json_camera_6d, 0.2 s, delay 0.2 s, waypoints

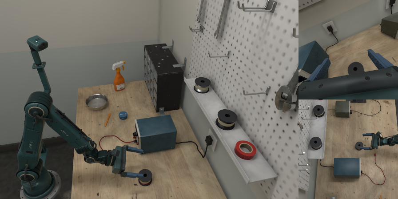R -41 286 978, 94 23 26, 3 70 -71, 110. Camera 977, 0 -78 -63
{"arm": {"position": [-0.041, 0.286, 0.978], "rotation": [0.348, -0.672, -0.654, 0.028, 0.704, -0.709], "gripper": 0.110}}

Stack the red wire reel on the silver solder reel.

{"arm": {"position": [-0.034, 0.325, 1.006], "rotation": [0.333, -0.719, -0.610, 0.047, 0.659, -0.751], "gripper": 0.110}}
